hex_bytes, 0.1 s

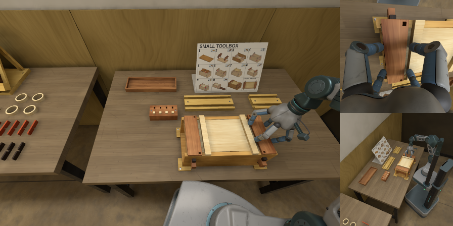R 399 572 319, -23 97 -1, -71 -16 69, 92, tips 0 -55 157, 55 0 157, 0 56 157, -56 0 157. Base. Head 22 54. Camera 1540, 0 81 59, 100 0 0

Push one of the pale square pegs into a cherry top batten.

7F57F47FD8008008006CA800800800800800800800800800800800800800800800800800
